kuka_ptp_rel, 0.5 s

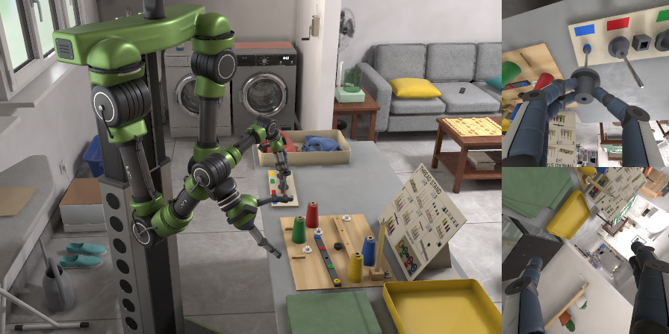R joints 6 5 138 4 -106 -76, 540 -169 1231, 62 61 -49, -20 73 65, 126, tips 0 -75 146, 12 74 147, -12 74 147. L joints 79 -15 122 -4 -64 -145, 186 579 984, 32 8 -94, -28 96 -1, 21, tips 0 20 145, 12 -19 147, -12 -18 146. Torso joints 763. Base. Camera 1007 -1124 1932, -45 77 -45, 87 50 0

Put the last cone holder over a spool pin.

L: PTP_REL {A1 -0.18, A2 -0.19, A3 -14.86, A4 -1.03, A5 15.00, A6 1.69}
L: GRIP(6.4)
